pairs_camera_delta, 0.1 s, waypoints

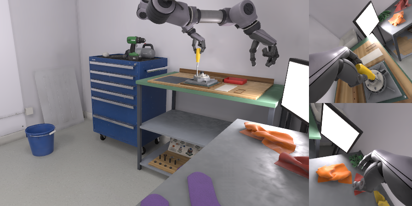R 439 -164 1003, -2 96 28, 100 2 -2, 41, tips 15 19 124, 23 75 126, 5 75 125, -11 40 66, -27 38 59. L 320 -372 1778, 2 95 32, -89 -13 44, 19, tips 18 -29 124, 22 -65 125, 5 -60 125, -12 -43 56, -28 -40 50. Base. Camera 1243, 1 -96 -29

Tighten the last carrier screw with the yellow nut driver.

R: position x=+0 y=+0 z=+0 rotation rx=+0.1 ry=+0.1 rz=+0.0 grip=+1 thumb thumb_x=+0 thumb_y=+0 thumb_z=+0 index index_x=+0 index_y=+0 index_z=+0 middle middle_x=+0 middle_y=+1 middle_z=+0 ring ring_x=+0 ring_y=+0 ring_z=+0 little little_x=+0 little_y=+0 little_z=+0 | L: position x=+0 y=+0 z=-1 rotation rx=-0.1 ry=-0.2 rz=+0.2 grip=-15 thumb thumb_x=+0 thumb_y=-36 thumb_z=-16 index index_x=-2 index_y=+26 index_z=-11 middle middle_x=+0 middle_y=+10 middle_z=-4 ring ring_x=+0 ring_y=+0 ring_z=+0 little little_x=+0 little_y=+0 little_z=+0 | base forward=+0 left=+0 turn_left=+0.0
